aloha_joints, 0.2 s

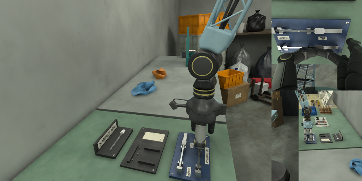R joints 14 33 5 126 -8 21 81, 568 -90 39, 0 0 -100, 11 -99 0, 0, tips 0 -10 157, 30 95 176, 0 8 160, -30 95 176. Torso joints 476. Camera 494 440 440, 47 -81 -36, -88 -48 -8
[0.242, 0.581, 0.080, 2.193, -0.134, 0.374, 1.416, 0.00, 0.000, -0.010, 0.157, 0.030, 0.095, 0.176, 0.000, 0.008, 0.160, -0.030, 0.095, 0.176, 0.476]

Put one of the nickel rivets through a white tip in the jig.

[0.241, 0.585, 0.080, 2.192, -0.134, 0.371, 1.415, 0.00, 0.000, -0.002, 0.152, 0.030, 0.095, 0.176, 0.000, -0.005, 0.152, -0.030, 0.095, 0.176, 0.476]
